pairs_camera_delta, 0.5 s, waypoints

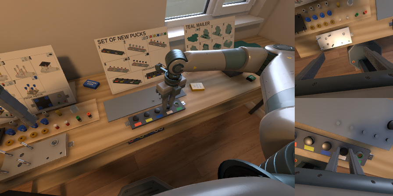R 103 39 649, 0 65 76, 84 -41 35, 27. L -381 76 326, 0 65 76, 96 -22 19, 128. Camera 1312, 0 -65 -76

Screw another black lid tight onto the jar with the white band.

R: position x=+1 y=+2 z=+2 rotation rx=-0.1 ry=+44.9 rz=+52.2 grip=-11 | L: position x=+0 y=+0 z=+0
